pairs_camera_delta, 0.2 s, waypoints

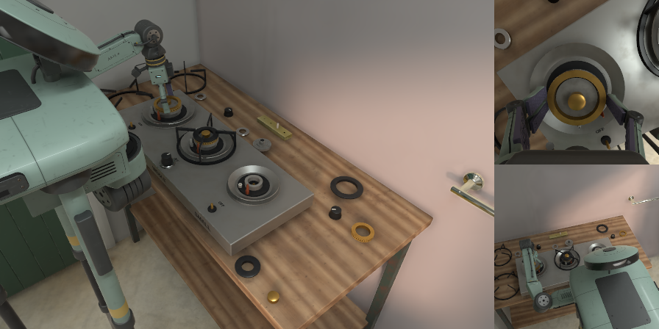R -275 -215 1372, 9 74 66, 15 65 -75, 97. Base. Camera 840, 1 -76 -65

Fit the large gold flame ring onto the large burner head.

position x=+0 y=+0 z=-1 rotation rx=-0.1 ry=+0.2 rz=+0.2 grip=+8 | base forward=+0 left=+0 turn_left=+0.0
